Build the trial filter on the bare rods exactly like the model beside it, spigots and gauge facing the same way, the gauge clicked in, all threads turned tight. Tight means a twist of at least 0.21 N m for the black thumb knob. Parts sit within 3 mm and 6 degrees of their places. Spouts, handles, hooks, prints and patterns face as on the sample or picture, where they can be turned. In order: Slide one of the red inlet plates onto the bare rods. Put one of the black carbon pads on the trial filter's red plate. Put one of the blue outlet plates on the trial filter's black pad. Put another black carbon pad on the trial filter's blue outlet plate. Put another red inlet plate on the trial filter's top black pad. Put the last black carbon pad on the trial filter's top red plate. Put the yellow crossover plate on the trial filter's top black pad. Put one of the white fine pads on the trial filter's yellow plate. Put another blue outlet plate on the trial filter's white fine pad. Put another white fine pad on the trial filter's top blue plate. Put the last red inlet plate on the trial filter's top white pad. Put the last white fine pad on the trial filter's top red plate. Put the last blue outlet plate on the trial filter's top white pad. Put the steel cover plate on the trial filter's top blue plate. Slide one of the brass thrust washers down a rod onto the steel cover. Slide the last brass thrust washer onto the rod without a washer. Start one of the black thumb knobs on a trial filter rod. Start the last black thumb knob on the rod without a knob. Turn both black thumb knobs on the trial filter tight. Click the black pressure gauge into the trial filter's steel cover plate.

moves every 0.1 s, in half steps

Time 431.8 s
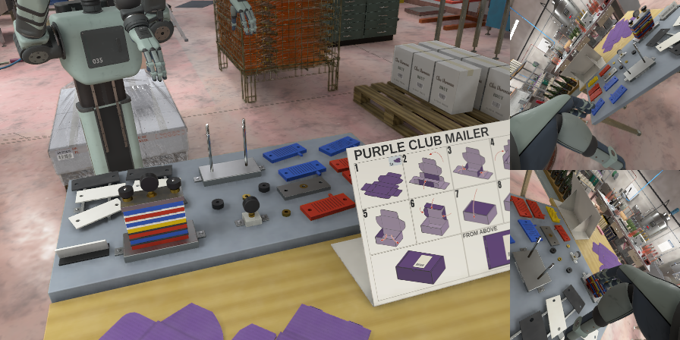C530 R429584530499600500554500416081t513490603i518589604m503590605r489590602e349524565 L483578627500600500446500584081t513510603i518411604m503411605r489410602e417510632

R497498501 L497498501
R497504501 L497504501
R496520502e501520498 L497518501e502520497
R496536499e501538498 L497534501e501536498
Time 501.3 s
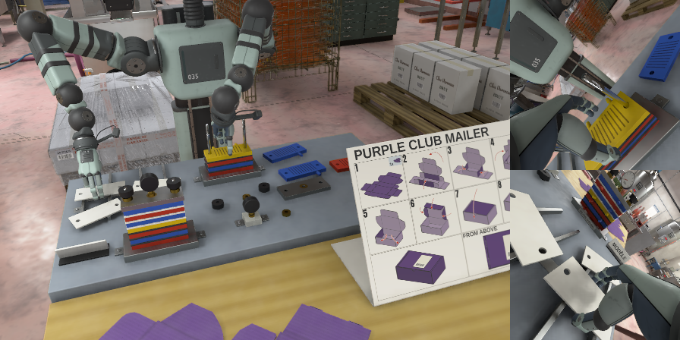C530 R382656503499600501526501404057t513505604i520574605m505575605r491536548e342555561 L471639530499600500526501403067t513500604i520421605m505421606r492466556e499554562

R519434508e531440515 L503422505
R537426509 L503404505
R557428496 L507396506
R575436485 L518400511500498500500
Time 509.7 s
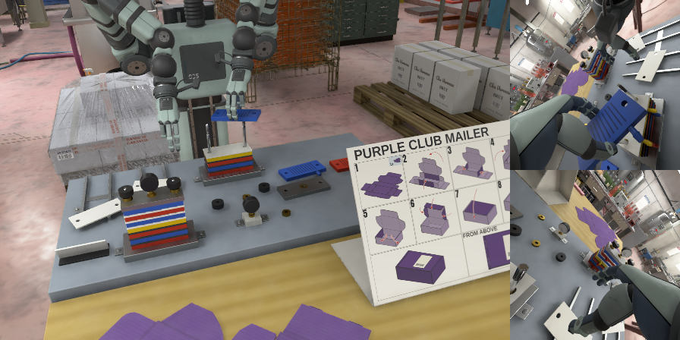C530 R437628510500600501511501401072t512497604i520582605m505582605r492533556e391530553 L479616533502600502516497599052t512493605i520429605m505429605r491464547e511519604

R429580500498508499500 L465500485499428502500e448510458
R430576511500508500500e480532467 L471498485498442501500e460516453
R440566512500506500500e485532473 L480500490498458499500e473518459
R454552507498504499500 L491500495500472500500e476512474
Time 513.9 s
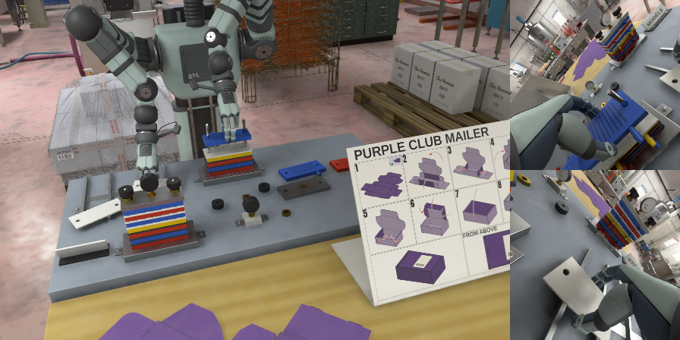C530 R420659511500600501505501400059t512504604i520575605m505575605r492533556e387550535 L473632530498600500473500596053t512494605i520429605m506428606r491464547e497528584

Rt501511500 L499548502
Ri500495500m500496500r500500497 L499532502t501491500
Rt500509500 L501518502
Ri500494500r500500498
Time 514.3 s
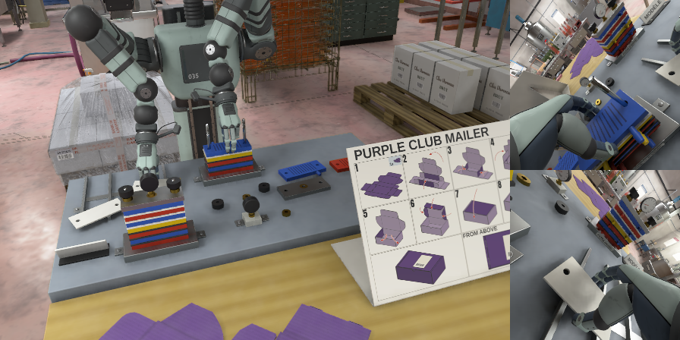C530 R420659511500600501505501400057t513505604i520575605m505575605r492534553e387550535 L473639529498600500473500596053t512494605i520429605m506428606r491464547e494533579

Rr500500498 L501500502
hold
Rr500500498
hold
R501496502r500500498 L501502502t501493500i499504500m500503500
R502484501 Lt500498500i500501500m500501500
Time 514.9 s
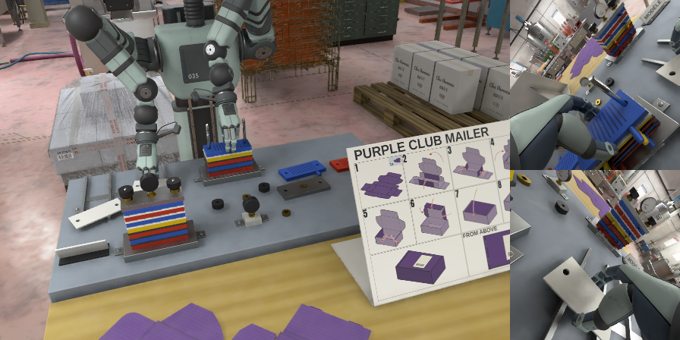C530 R420659511500600501505501400057t512505604i520575605m505575605r492534550e387550535 L473639529498600500473500596053t512494605i520429605m506428606r491464547e494533579

R502470499 L501500502t500501500i500499500m500499500
R505462497r500501499
R508456494 Lt500501500i500499500m500499500
R512450489 Li500499500m500498500
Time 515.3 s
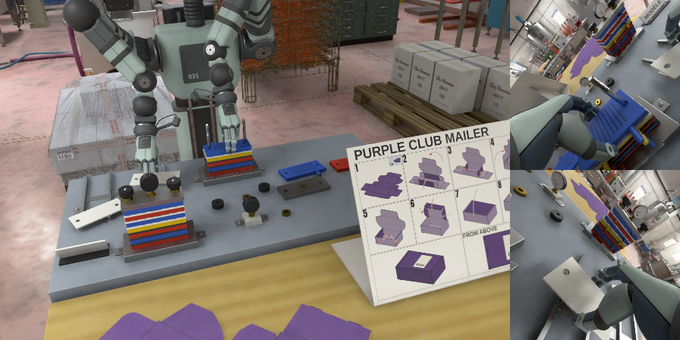C530 R421651510500600501504501400057t512505604i520575605m505575605r492534548e385544539 L473639529498600500473500596056t512496605i520427605m506427606r491464547e494533579

R517444486 L501498502t500503500i500497500m500497500
R524440488500498500500r499501499 L501494502t500505500i500494500m500493500r500501502
R530436490500496500500e497470530 L501488502i500494500r501502505
R533434493e498472529 L501470504t500502500r501502506
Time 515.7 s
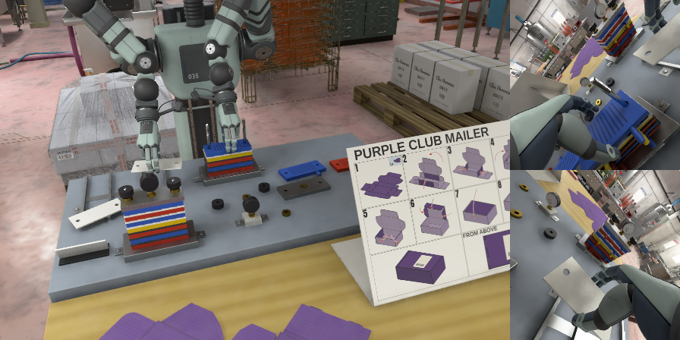C530 R426639507500600501506501400057t512505604i520575605m505575605r491535548e384536547 L473638529498600500473499596066t512500605i520422606m506421606r491465549e495532579

R532434497500498500500 L501448504m500499500
R530434503498496499500 L501422504r500500504
R530436511498496499500 L505402504
R536442521500496500500 L526402505
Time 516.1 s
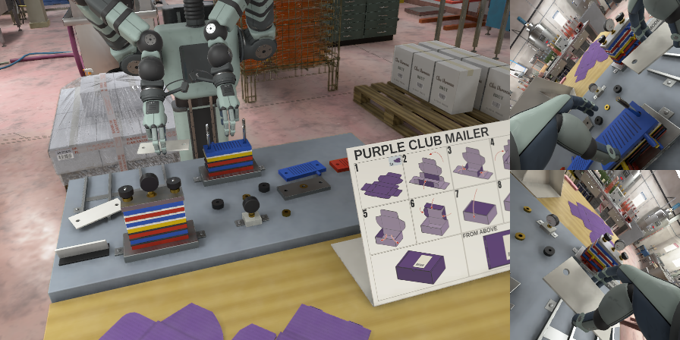C530 R432624507500600500508500400057t512505604i520575605m505575605r491535547e385530554 L473622530498600500473500596068t512501605i520421606m506420606r492466554e499524590

R544452527500494500500 L550416508e577480552
R551462532500492500500 L587452509e603500532
R554470535502492501500 L616488509e607512527
R556484537502492501500 L623512507502500499500
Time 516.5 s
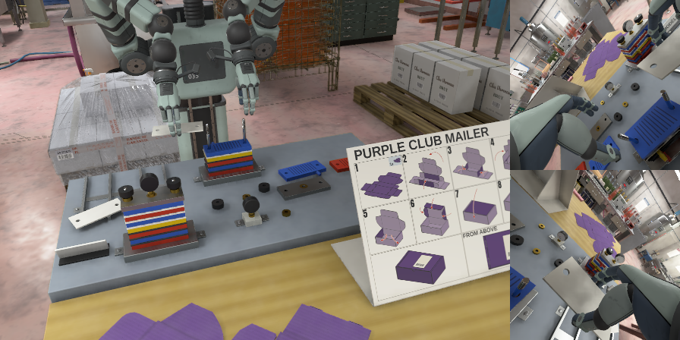C530 R443616513500600501514501401057t512505604i520575605m505575605r491535547e390525560 L491611531498600500473500596068t512501605i520421606m506420606r492466555e520522600

R555496539500492500500 L616524503
R555502541500492500500 L608538502
R553504539500492500500 L598548506
R553504534501492498500 L592552512501498498500
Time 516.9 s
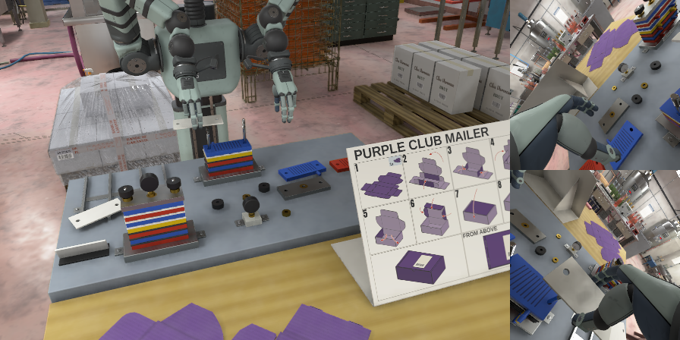C530 R455616521500600501519501402057t512505604i520575605m505575605r491535547e400523563 L515619531498600500473499596068t512501605i520421606m506420606r492466555e538530604

R552504530501492498500 L591554516501498496500
R547502524500492500500 L589556516e570554518
R542502519500494500500 L590554514
R537502515501494498500 L590554512
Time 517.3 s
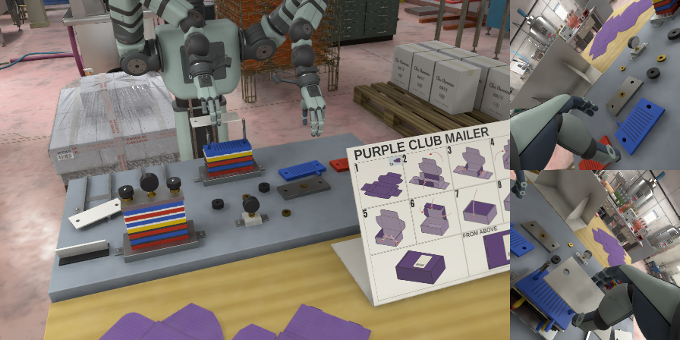C530 R466616526500600501525501403057t512505604i520575605m505575605r491535547e409523565 L535631534499600501472499596068t512501605i520421606m506420606r492466555e553541609

R528502512 L590554512
R521500508498498499500 L588554511501500498500
R513500506498498499500 L585550508
R505500504500498500500 L575544507
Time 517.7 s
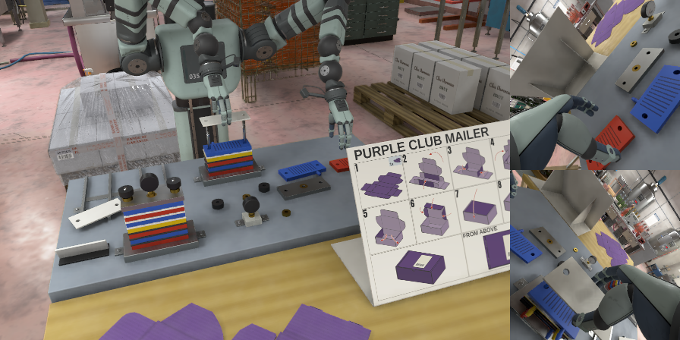C530 R472617528501600501527500404057t512505604i520575605m505575605r491535547e413524565 L555643536499600501472499596068t512501605i520421606m506420606r492466555e563553614

L560536507499500498500
L540524505
L526514503501500498500
L512506503
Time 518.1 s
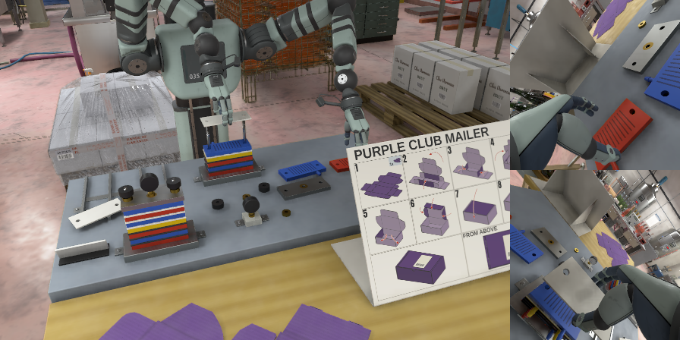C530 R472617528501600501528501404057t512505604i520575605m505575605r491535547e414524565 L566649536500600501472499596068t512501605i520421606m506420606r492466555e566558616

R498498501
hold
hold
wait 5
R494500500 L494496500
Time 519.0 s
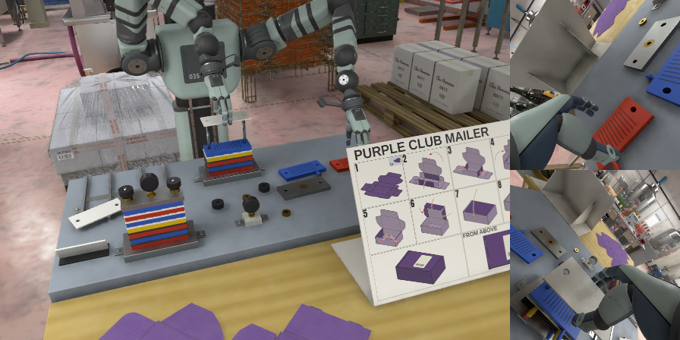C530 R472617528501600501528501404057t512505604i520575605m505575605r491535547e414524565 L567650537501600501472499596068t512501605i520421606m506420606r492466555e566558616

hold
hold
hold
hold
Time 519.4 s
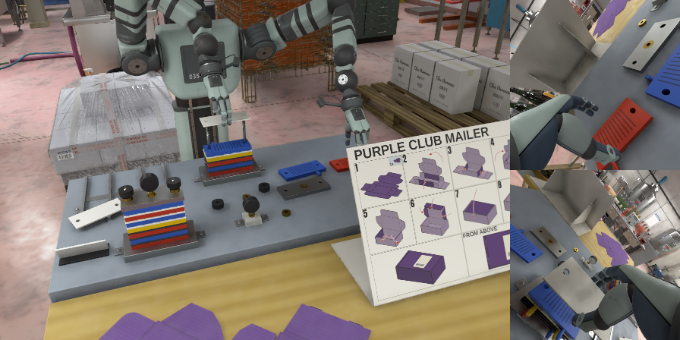C530 R472617528501600501528501404057t512505604i520575605m505575605r491535547e413524565 L566649536501600501472499596068t512501605i520421606m506420606r492466555e566558616

R498500501 L498514499
R498502501500502500500 L498528499
R498506501 L498534499e508524488
R498508501 L499534502498498499500
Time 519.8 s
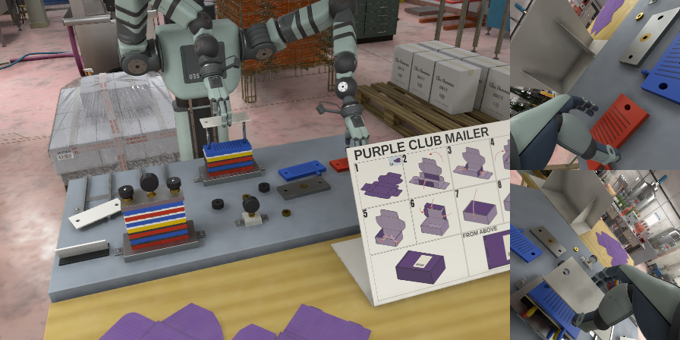C530 R472618528500600501527501404057t512505604i520575605m505575605r491535547e414524565 L566656536501600501472499596068t512501605i520421606m506420606r492466555e567561614

R498508501 L499526502
R497506503 L498516501
R495506503 L498508501
R496506501 L498504501
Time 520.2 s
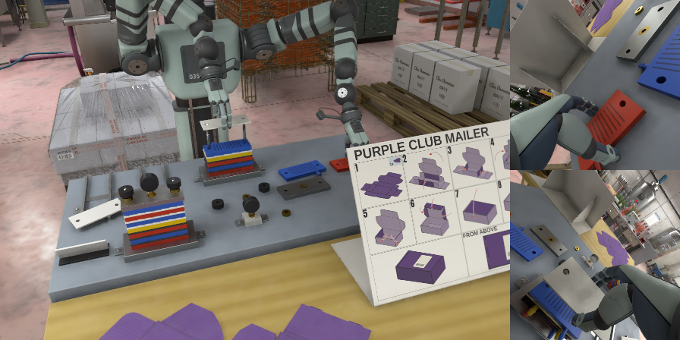C530 R472620528500600501527501404057t512505604i520575605m505575605r491535547e415525564 L566659536501600500471500596068t512501605i520421606m506420606r492466555e568564612

R498504501
hold
hold
hold
R498512501t501514499i499493500m500494499 Lt500498500i500503500m500503500
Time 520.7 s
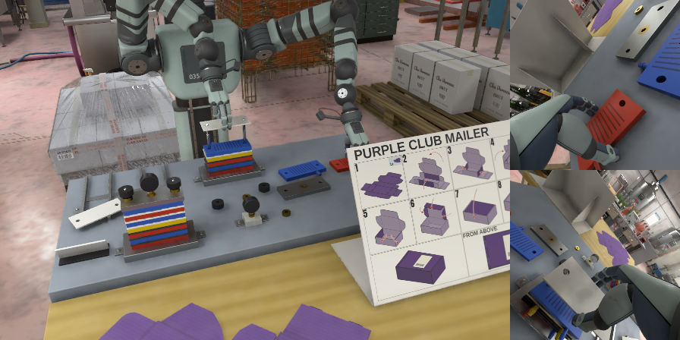C530 R472620528500600501527501404057t512505604i520575605m505575605r491535547e415525564 L566660536501600500471500596068t512501605i520421606m506420606r492466555e568564612

R498524501t502519499i499490500m500491499 Lt500496500i500504500m500504500
R498530501t502519498r500501500 Li500504500m500504500
R498532501 Lt500496500i500504500m500504500
R496538501t501519498e522522475 Lt500496500i500504500m500505500
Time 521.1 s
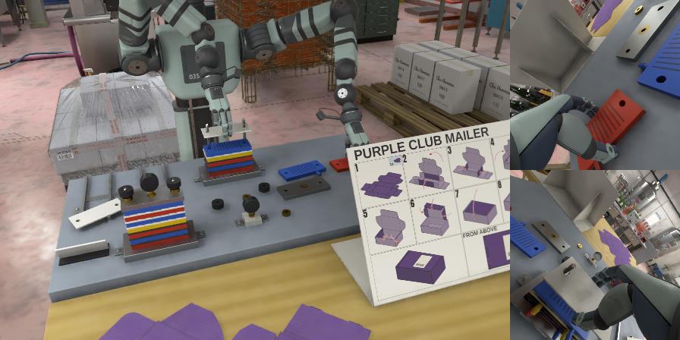C530 R472627528500600501527501404056t513506604i520574605m505575605r491536547e419528561 L566660536501600500471500596059t512497605i520425605m506425606r492466555e568564612

R496546501 Lt500496500i500504500m500505500
R498546501 Lt500496500i500504500m500505500
R498538501 Lt500498500i500501500m500501499
R498522501 Lt501491500i499503500m500504499r500500499
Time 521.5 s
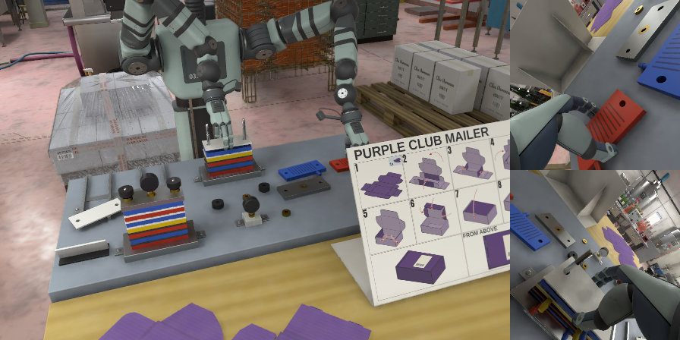C530 R471636528500600501527501404056t513506604i520575605m505575605r491536547e424533557 L566660536501600500471500596055t512495605i520428605m506428606r492466555e568564612

R498508501 L497498503t501484499i499506500m500507499r500500497
R498502501 Lt501482499i499508500m500508499
Lt501482498i499510499m499510498
Lr500500498
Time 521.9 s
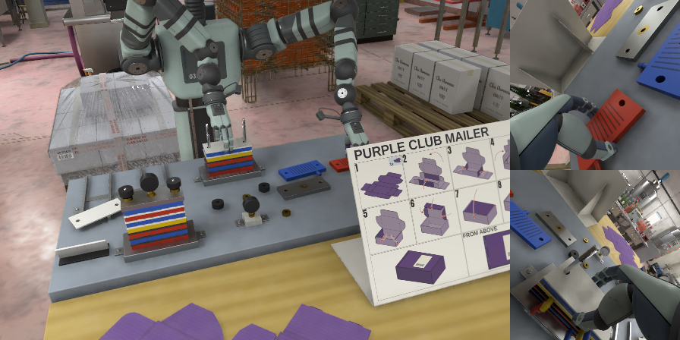C530 R472638528500600501527501404056t513506604i520575605m505575605r491536547e425534556 L566660536501600500471500596052t513493605i520428605m506428605r492466552e568564612

Lr500500498
Rt500514499i500492500m500493499 L498494501t500482498m500509499r500500498
Rt500505500i500497500m500498500 L498476501
Rt500499500i500501500m500501500 L496456501i500509500r500500498
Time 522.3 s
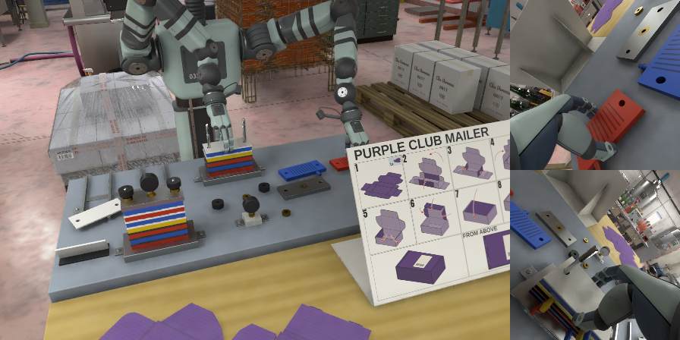C530 R472638528500600501527501404057t513505604i520575605m505575605r491536547e425534556 L566658536501600501471500596052t512494605i519429605m505429605r492466550e567563613

R497498503 L485440500
Ri500501500m500501500 L469430499
Rt500499500i500501500m500501500 L445430496r500499499
R498498501t500497500i500503500m500503500 L423434494500502500500
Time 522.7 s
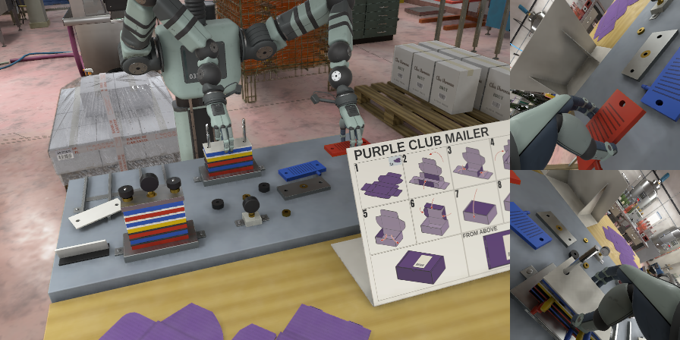C530 R472638528500600501527501404060t513503604i520576605m505577605r491536547e425534556 L560644536501600500471500596052t512493604i520429606m505429605r492466548e564554615

R498496501t500492500i500507500m500506500r500499502 L414438494
R498490501t500493500i500506500r500499504 L414440494r500499499e463452477
R498472501t500496500i500502500m500503500r500499504 L414440494e457452477
R498452501r500499505 L414440496e448448477
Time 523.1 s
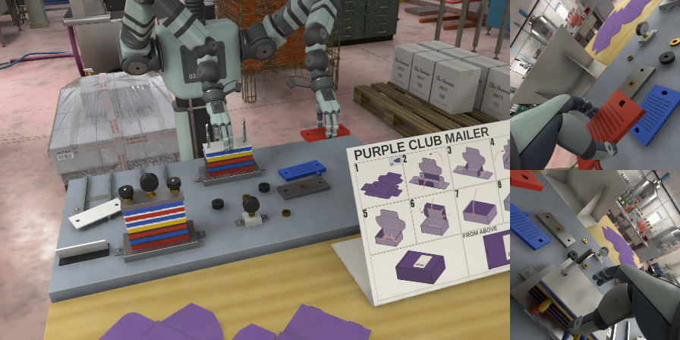C530 R472635528500600501527501404074t513496604i520583605m505582605r491535551e424532557 L541631534501600500472500596052t512493604i520429606m505429605r492464547e556543611

R497426503t500501500 L412438495e444448477
R493408502r501499503 L410438493
R479406492500496500500 L410442493
R461420478500494500500r500499501 L409448490
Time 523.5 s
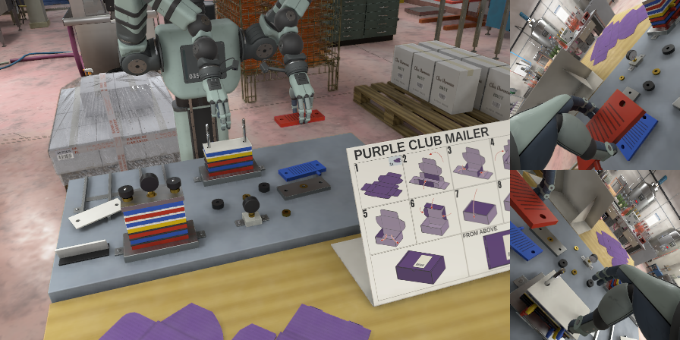C530 R470617527500600501528501404072t513497604i520582605m505582605r492534555e411524564 L522619533501600501472500596052t512493604i520429606m505429605r492464547e542531607

R431452459500490500500r500500501 L403462490500502500500
R407486446500488500500 L398478491
R400508442500486500500 L395490494
R402520444500486500500 L395500496
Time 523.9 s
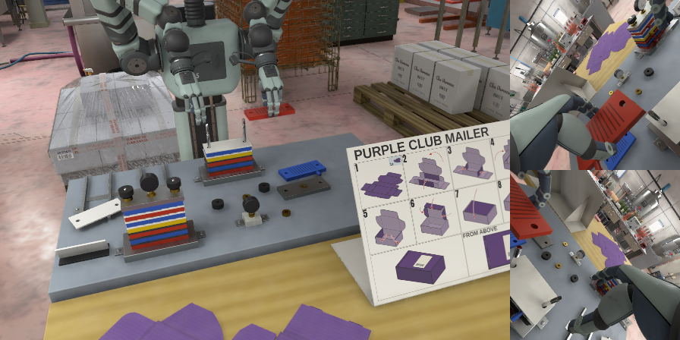C530 R452612516500600501536501407072t513497604i520582605m505582605r492534555e389524561 L501614531501600501473500596052t512493604i520429606m505429605r492464547e525524601

R411530449500488500500e404544466 L399504497
R418540453500488500500 L403504497499502502500
R422544454498490501500 L418504495
R424544455498490501500 L434504497
